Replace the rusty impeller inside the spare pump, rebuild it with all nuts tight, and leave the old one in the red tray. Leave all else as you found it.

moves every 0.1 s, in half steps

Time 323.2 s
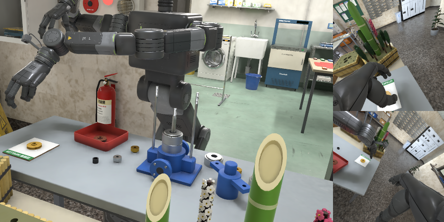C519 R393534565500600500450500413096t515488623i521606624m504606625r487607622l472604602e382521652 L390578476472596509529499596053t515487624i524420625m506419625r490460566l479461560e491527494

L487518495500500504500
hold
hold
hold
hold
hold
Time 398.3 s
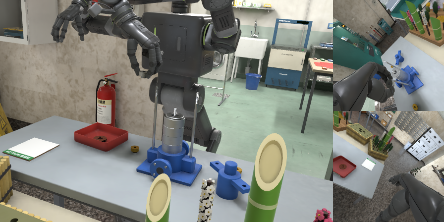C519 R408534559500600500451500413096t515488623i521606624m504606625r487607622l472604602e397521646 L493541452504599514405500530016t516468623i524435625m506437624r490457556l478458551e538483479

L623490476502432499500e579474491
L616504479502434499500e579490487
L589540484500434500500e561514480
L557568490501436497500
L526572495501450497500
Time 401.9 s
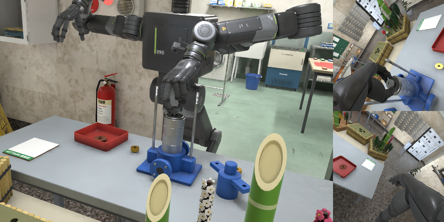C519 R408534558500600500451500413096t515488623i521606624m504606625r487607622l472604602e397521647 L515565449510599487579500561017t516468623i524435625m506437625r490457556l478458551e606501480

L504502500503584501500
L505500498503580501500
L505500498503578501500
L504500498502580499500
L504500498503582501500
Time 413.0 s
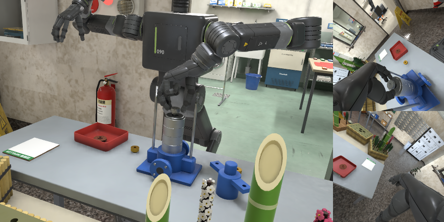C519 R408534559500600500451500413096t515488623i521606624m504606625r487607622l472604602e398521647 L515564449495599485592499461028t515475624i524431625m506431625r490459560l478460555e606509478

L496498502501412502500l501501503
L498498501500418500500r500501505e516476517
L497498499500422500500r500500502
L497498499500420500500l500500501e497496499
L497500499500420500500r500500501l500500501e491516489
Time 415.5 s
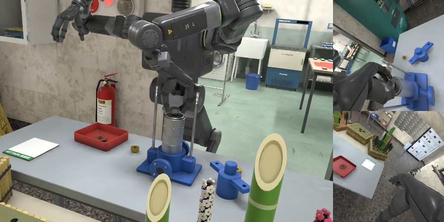C519 R408534559500600500451500413096t515488623i521606624m504606625r487607622l472604602e397522646 L514565448495599514406500465028t515475624i524431625m506431625r490460566l478461559e556494470

hold
Lt500497500i500504500m500503500
L502500499500502500500t500495500i500506500m500505500
L502500499500504500500m500505500
L502500499500508500500t500496500i500504500m500505500
L503498501500522500500t500497499i499502499m500502499
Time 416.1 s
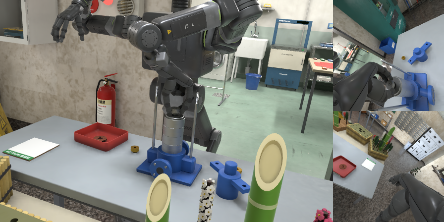C519 R408534559500600500451500413096t515488623i521606624m504606625r487607622l472604602e397522646 L514565448495599515405500469020t515471625i524437626m506436626r490460566l478461559e555494470

L502498499500544500500t501489497i499506498m500505498r500499498l500499498e495488504
L500500500500576500500t502481494i498509497m500508496r500500497l501500497
L500500500500600500500t501479493i499509497m500509496l501499497e507468512
L500498500500616500500t500479493i499509497m499509496r500500497l501499497
L501498502500620500500r500500497
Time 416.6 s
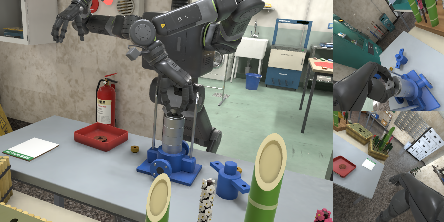C519 R408534559500600500451500413096t515488623i521606624m504606625r487607622l472604602e397521646 L514565448507599514409500541016t517470624i524439625m506437625r490460563l479460556e557489472

L501498502500620500500l500500498e552474510
L501500502502620499500m500509496r500500497l500500498
L502500504502620499500e590506502
L502500504501620502500t499480493r500499497l500499498e614538495
L503500503501620502500
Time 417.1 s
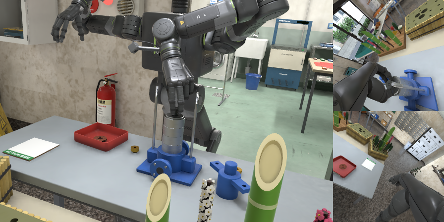C519 R408534559500600500451500413096t515488623i521606624m504606625r487607622l472604602e397521646 L514565449516599503487500599016t516469624i524439625m506437625r490459559l478459553e575489473

L505498502501620502500
L503500503500622500500r500499498l500499498e627552525
L505500502501618502500
L504500500499608503500
L504498500501598502500
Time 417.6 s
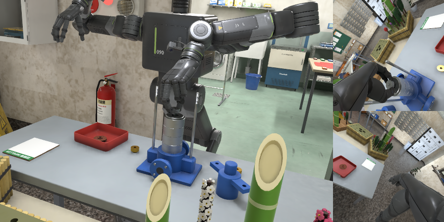C519 R408534559500600500451500413096t515488623i521606624m504606625r487607622l472604602e397521647 L514565449511599488575500566016t516469624i524439625m506437625r490458556l478458551e603500478

L504500500501590502500t499481493m500510496r500498499
L504500498503586501500
L504498498501580502500
L503498497501580502500
L503498497501582502500t499483494i498508498
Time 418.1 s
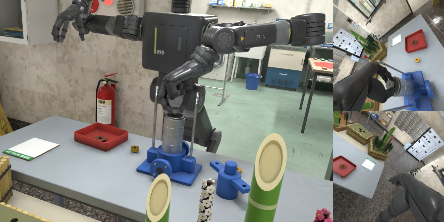C519 R408534559500600500451500413096t515488623i521606624m504606625r487607622l472604602e397521647 L514565449501599484600500502016t515469624i524439625m507436625r490457556l478458551e610506481

L503498497500584500500t499486496i498506499m499508497
L503500497500590500500t499484495i498507498m499509497
L503500497500600500500t499482494i498508497m499510496
L503500497500612500500t499481494i499509497e429510457
L502500495500618500500m500510496
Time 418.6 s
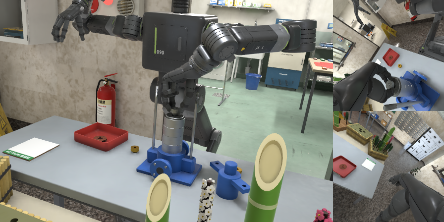C519 R408534559500600500451500413096t515488623i521606624m504606625r487607622l472604602e397521647 L515565449488599489569500428016t515469624i524439625m505437625r490457556l478458551e601511475

L500498496500622500500e395500455
L500498496499622498500
L500498496499622498500e388498469
L499500498499622498500
L499498498501606497500e408496486
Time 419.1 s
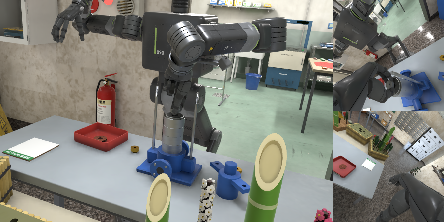C519 R408534558500600500451500413096t515488623i521606624m504606625r487607622l472604602e397521646 L515565448483599504476500403016t515470624i524439625m506437625r490457556l478458551e577512467

L498498501500566496500
hold
L501498502
hold
Lt499483494i498507498m500508497
L501498502499498498500t499493498i499503499m500504499
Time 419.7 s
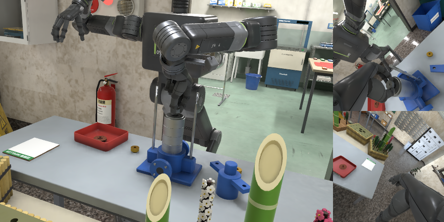C519 R408534558500600500451500413096t515488623i521606624m504606625r487607622l472604602e397522646 L515565448485599507458500409016t515470624i524439625m506437625r490457556l478458551e570511466

L501498502499496498500t500501500i500499500m500499500
L501498502497486499500t500501500
L501496502497474499500t500501500i500498500m500498500
L502496504500442500500t500502500i500498500m500498500e544500505
L502496504500408500500t500504500i500496500m500496500
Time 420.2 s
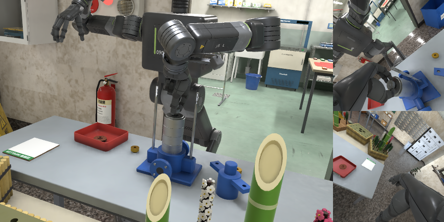C519 R408534559500600500451500413096t515488623i521606624m504606625r487607622l472604602e397522646 L514565449485599504476500403022t516472624i524436625m506435625r490457556l478458551e574511466

L503496503500384500500m500497500e602496523
L503496503500378500500t500502500i500497500r500501501l500500501
L502494504500378500500i500498500r500502504l500502504e608494537
L499496503500378500500l500501503
L499496503499384503500t499500500r500502506l501502505e588490546
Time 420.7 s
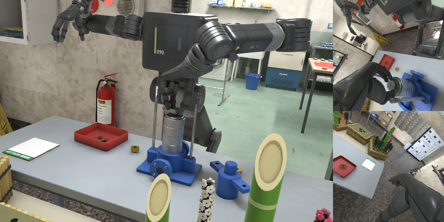C519 R408534559500600500451500413096t515488623i521606624m504606625r487607622l472604602e397521647 L515564449489599490561499421028t516475624i524432625m506432625r490458558l478459553e598511474

L498498501499390503500i499499500r500500504l501501502
L498498501498400501500r500500504l500500502e554476537
L496498502500412500500r500500503l500500502
L496498502501420502500
L497500499501422502500r500500502
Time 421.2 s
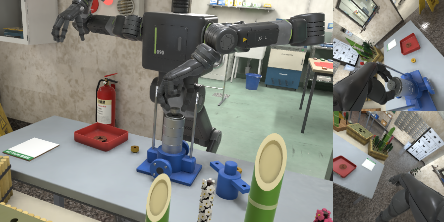C519 R408534559500600500451500413096t515488623i521606624m504606625r487607622l472604602e397521647 L515564449500599484600499494029t515476624i523431625m506432625r490459564l478460557e610506481

L497500499500422500500r500500502l500500502e498490501
L497498499500422500500e490506491
L498498496500418500500e477514482
L498498495500408500500l501500501
L498498495500398500500
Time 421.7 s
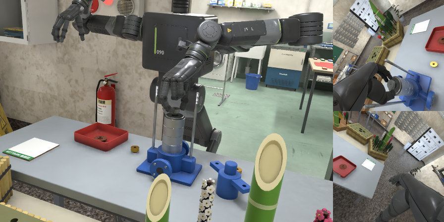C519 R408534559500600500451500413096t515488623i521606624m504606625r487607622l472604602e397522647 L515564449510599489577499564029t515476624i523431625m506432625r490459566l478460559e606506479

L496498495498390501500
L498498495498382501500e394470459
L499500494499378498500
L500500496501376497500e381476469
L501502497501376497500e384478479
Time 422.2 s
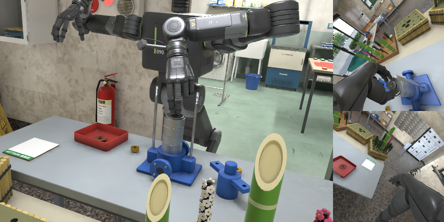C519 R408534559500600500451500413096t515488623i521606624m504606625r487607622l472604602e397521647 L514564448515599502491500600029t515476624i523431625m506432625r490459566l479460560e583500470

L503500497501376497500e391470491
L505498496501376497500e400460503
L505500498500376500500e417470506
L505500498500376500500e431480507
L506500499500376500500e446498502
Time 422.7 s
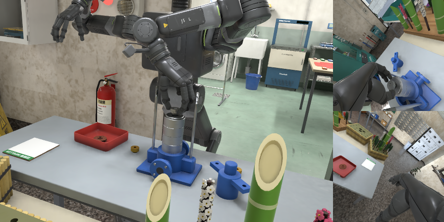C519 R408534559500600500451500413096t515488623i521606624m504606625r487607622l472604602e397521647 L514565448508599513414500552029t515476624i523431625m506432625r490459566l479460560e561494470

L506502499500378500500m500499500e464500503
L507506501500380500500e475508498
L504502500500414500500
hold
hold
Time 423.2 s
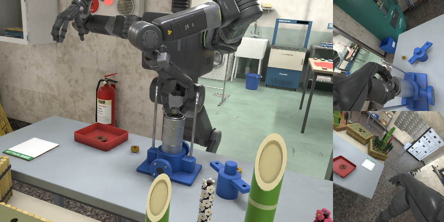C519 R408534558500600500451500413096t515488623i521606624m504606625r487607622l472604602e397521647 L515565448495599514406500465029t515476624i523431625m506431625r490459566l479460560e556495470

L503498501500500500500
hold
hold
L502500499t500495500i500504500m500505500
L502500499501502502500
L502500499501504502500t500495500i500505500m500505500
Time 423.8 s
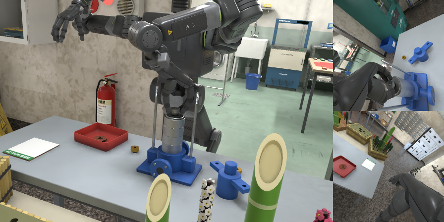C519 R408534559500600500451500413096t515488623i521606624m504606625r487607622l472604602e397521647 L514565448494599515406500466022t515472624i523435625m506435625r490459566l479460560e556495470

L502498499500508500500t500501500i500505500m500504500
L502498499500522500500t501495499i500501500m500502499r500500499
L500498500500544500500t501486496i499504498m500505497r500500497l500500498e494484507
L500500500500576500500t502481494i499506497m500507496
L500500500500602500500r500500497l501500497
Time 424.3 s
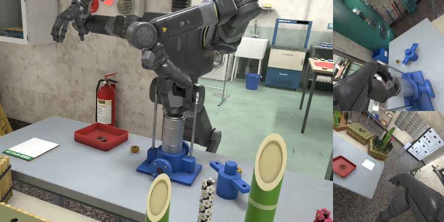C519 R408534558500600500451500413096t515488623i521606624m504606625r487607622l472604602e397521647 L514566448500599516400500502017t516470624i523437624m506437624r490459564l479460558e555492471

L501498502500616500500t500483495i499507498m500508497r500500497e525468511
L501498502500620500500t500481494i499508498m500509497l501500498
L501498502500620500500r500500497l500500498
L501498502500620500500l500500498
L501498502500620500500t500480493r499500497l500500498e589504502
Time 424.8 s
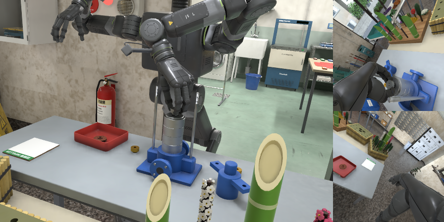C519 R408534559500600500451500413096t515488623i521606624m504606625r487607622l472604602e397521646 L514566448513599510441500581017t516470624i523438625m507437625r491460560l479460555e565487473

L503500501500620500500e611530499
L503500501501620502500t499480493m499509496r500499497l500499498
L503498501501618502500
L503498503501620502500e629556524
L504500500501620502500r499499499l500499498
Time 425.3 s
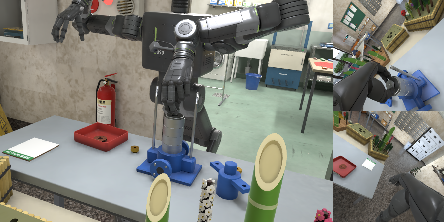C519 R408534559500600500451500413096t515488623i521606624m504606625r487607622l472604602e397521647 L514566449515599493546499589017t516469624i523438625m506437625r491459557l479459552e592495475

L504500500499610503500
L504498500501598502500
L504500498501588502500r500499499
L504500498503584501500
L504498498501580502500
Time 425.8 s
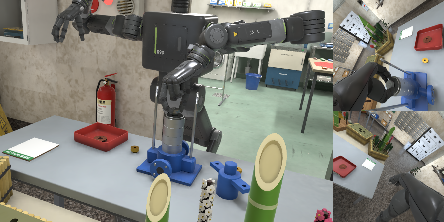C519 R408534559500600500451500413096t515488623i521606624m504606625r487607622l472604602e397521647 L514566449506599485596499529017t515469624i523437625m506437625r490458556l478458551e609505481

L503498497501578502500
L503498497501580502500
L501498497501582502500
L501498497500588500500
L503498497500600500500e450512467
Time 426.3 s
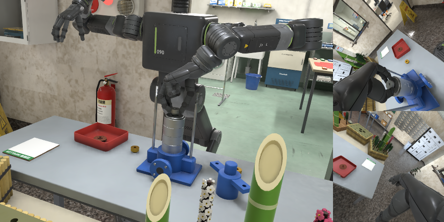C519 R408534559500600500451500413096t515488623i521606624m504606625r487607622l472604602e397521647 L515566449494599485592500461017t515469624i523437625m506437625r490458556l478458551e608510479

L501498497500612500500
L501498497500618500500t499482494m500510496
L501498497500620500500e396502454
L501498497499624498500
L501498497499624498500e384498466
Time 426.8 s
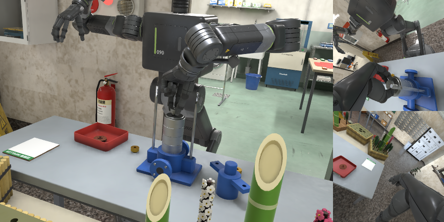C519 R408534558500600500451500413096t515488623i521606624m504606625r487607622l472604602e397521646 L515566448484599497518500402017t515469624i523438625m506437625r490458556l478458551e587511469

L499498498499622498500
L499498498501608497500e407492487
L500498500501568497500
hold
hold
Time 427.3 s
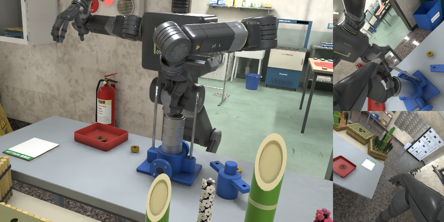C519 R408534558500600500451500413096t515488623i521606624m504606625r487607622l472604602e397521646 L515566448485599508459501409017t515469624i523438625m506437625r490458556l478458551e570511466

hold
L502498504497498499500t499487497i499505499m500506498
L502496504497494499500t500497500i500501500m500502500
L502496504499486498500t500501500i500499500m500499500
L501496502499470498500i500498500m500498500
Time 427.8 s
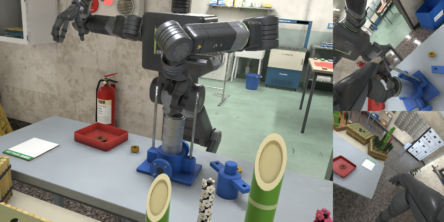C519 R408534558500600500451500413096t515488623i521606624m504606625r487607622l472604602e397521646 L515565449485599506464500407020t515472625i524437625m506436625r490458556l478458551e571511466

L502496504499436498500t500501499i500497499m500498499
L502496504499402498500t500501500i500497500m500497500e583500516
L503496503500384500500t500502500i500497500
L503496503500378500500i500499500m500498500e610496532
L502496504500376500500
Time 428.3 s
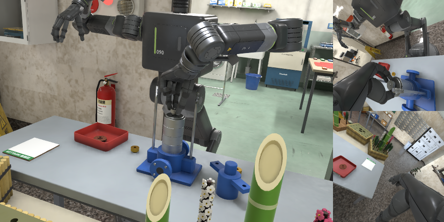C519 R408534559500600500451500413096t515488623i521606624m504606625r487607622l472604602e397521647 L514565449486599494537500407026t515474624i524433625m506433625r490458556l478458551e589511470

L499496503500378500500m500499500r500501502l500501501e602492547
L498496501498384501500i500499501r500501504l500501503
L498496501499392503500t500501500i500498501l500502506e567478543
L496498502499402503500m500499500r500501506l501501505
L496498502498412501500l500501502
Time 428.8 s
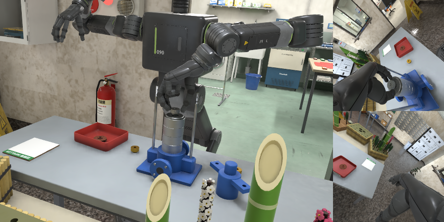C519 R408534559500600500451500413096t515488623i521606624m504606625r487607622l472604602e397521647 L515564449497599485597499476027t515475624i524432625m506432625r490459561l478460556e608508480

L498498501500418500500r500501505l501500502
L498498501500422500500r500500502
L497500499500422500500r500500502e499502498
L497500499500420500500l500500502e485518487
L498500496501414502500
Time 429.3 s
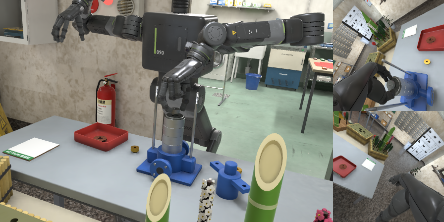C519 R408534559500600500451500413096t515488623i521606624m504606625r487607622l472604602e397522646 L514565449508599486591499541028t515475624i524432625m506431625r490460565l479461558e609506481

L498496495498406501500
L496498495498400501500
L496498495500390500500
L498500495500382500500e393468460
L499500494499378498500
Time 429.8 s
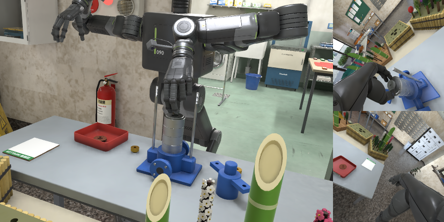C519 R408534559500600500451500413096t515488623i521606624m504606625r487607622l472604602e397522646 L514564449515599498517500599028t515475624i524432625m506431625r490460566l478461559e593502473

L500500496499378498500
L501500497501378497500e389480481
L504502498502376499500e395466494
L505500498501376497500e401458504
L505500498499376498500e416470507
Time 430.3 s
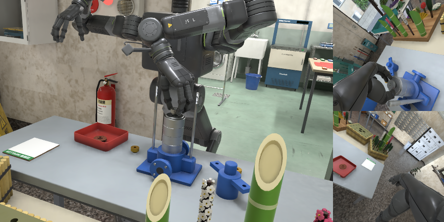C519 R408534559500600500451500413096t515488623i521606624m504606625r487607622l472604602e397521646 L514565449510599512424500565028t515475624i524432625m506431625r490460566l478461559e567496469

L504498498500378500500e434486505
L505500498500378500500e449496503
L506502499500378500500e465504500
L506504499500386500500e483504501
L504504500500424500500e495500502
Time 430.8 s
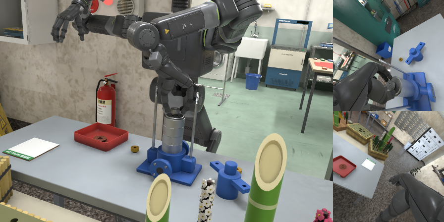C519 R408534559500600500451500413096t515488623i521606624m504606625r487607622l472604602e397521647 L515565449497599515402500479028t515475624i524432625m506431625r490460566l478461559e556494470

L503500501501466502500
hold
hold
L502500499500502500500
Lt500495500i500505500m500504500
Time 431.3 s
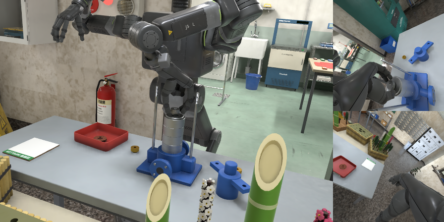C519 R408534559500600500451500413096t515488623i521606624m504606625r487607622l472604602e397521647 L514566449494599515406500465028t515475624i524432625m506431625r490460566l478461559e555494470

hold
L502498499500502500500i500505500m500504500
L503498501500504500500t500501500i500504500m500504500
L503498501500514500500i500501500m500504501
L503498501500532500500t500492498i499504499m500502499
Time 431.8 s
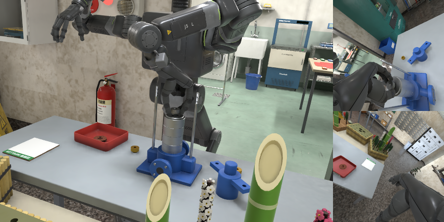C519 R408534559500600500451500413096t515488623i521606624m504606625r487607622l472604602e397521647 L515566449496599515404500471021t515474625i524437626m506438626r490460566l478461559e555494470

L500500500500558500500t502478494i499509497m500506497r500500498l501500498
L500500500500584500500t503468488i498514495m499511494r500500497e501478508
L500498500500602500500t502475491i498512496m499508496l501500497
L502498499500610500500t502476491i498514495m499509496r500500497e525468511
L502498499500610500500t502473490i498516495m500511496r500500497l500500498
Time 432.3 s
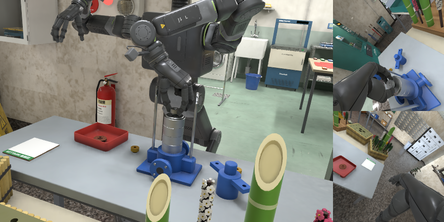C519 R408534559500600500451500413096t515488623i521606624m504606625r487607622l472604602e397521647 L514566449506599515407500537016t516470624i524437626m505439624r490460563l479461556e557489472

L502498499500610500500t503470488i498518494m500512495l500500498
L502498499500608500500t503466485i497519493m500513494r500500497l500499498
L500500500501610502500t503467485i496518493l500499498e581508501
L500500500501610502500t503469487i496516494m500511495r500499497l500499498e601534497
L500498500500610500500t503471488m499510495l500499498
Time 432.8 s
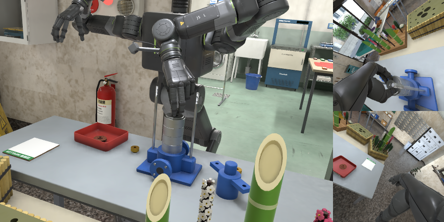C519 R408534559500600500451500413096t515488623i521606624m504606625r487607622l472604602e397521646 L514566449515599503483500599016t515470624i523438626m506439624r490459558l479459553e574489473

L503498501500610500500t503472489i498516494r500499498l500499498
L501500502500610500500t502476491i498514495m500508496e616548519
L503500501501610502500t502475490m500508496r499499499l500499499
L503500501501610502500t502475491
L503498501500604500500t503476491r499499499
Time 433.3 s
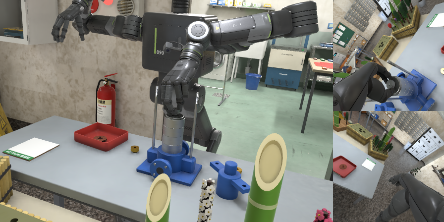C519 R408534559500600500451500413096t515488623i521606624m504606625r487607622l472604602e397522646 L514566449512599490569500573016t515469624i524437626m506439624r490458557l478458551e601500477

L502498499500594500500t503474490i498516494m500510496r500499499e558526527
L502500499500586500500t503472489m500511495
L502500499500580500500i497517493
L503500501500580500500e512530501
L503498501500576500500t502477492i497514495m500508497
